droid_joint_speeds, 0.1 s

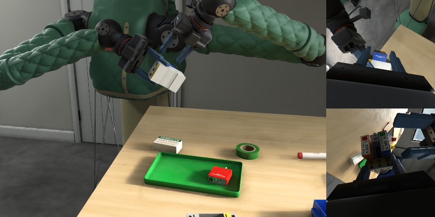R joints 75 7 -71 117 -125 55 -77, 535 374 198, 14 87 -47, -21 49 85, 54. L joints -15 85 39 129 -45 86 -103, 468 385 241, -7 -66 -75, -56 64 -52, 54. Torso joints 546. Camera 1417 758 449, -86 -36 -35, -39 92 0

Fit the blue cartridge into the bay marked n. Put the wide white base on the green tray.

[-0.10, -0.06, 0.05, -0.08, -0.10, 0.10, 0.32, 0.60, 0.22, 0.02, 0.16, -0.29, 0.24, 0.40, 0.04, 0.51, 0.000]
